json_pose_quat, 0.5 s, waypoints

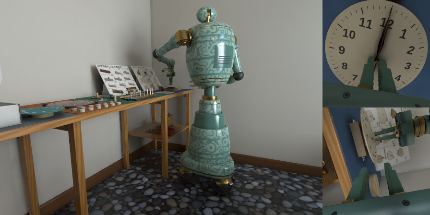R 394 -69 875, 67 74 -6, 5 4 100, 30. L 507 103 880, 0 0 -100, 59 -81 0, 9. Base. Camera -1364 1101 983, 89 -42 -17, -43 -90 -2
{"right": {"position": [0.394, -0.069, 0.875], "rotation": [0.246, 0.267, 0.676, 0.641], "gripper": 0.030}, "left": {"position": [0.507, 0.103, 0.880], "rotation": [0.001, 0.950, 0.311, -0.002], "gripper": 0.009}, "base": [0.000, 0.000, 0.000]}

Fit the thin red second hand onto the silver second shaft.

{"right": {"rotation": [0.247, 0.266, 0.674, 0.643]}, "left": {"position": [0.507, 0.102, 0.885], "rotation": [0.001, 0.952, 0.307, -0.002], "gripper": 0.000}}
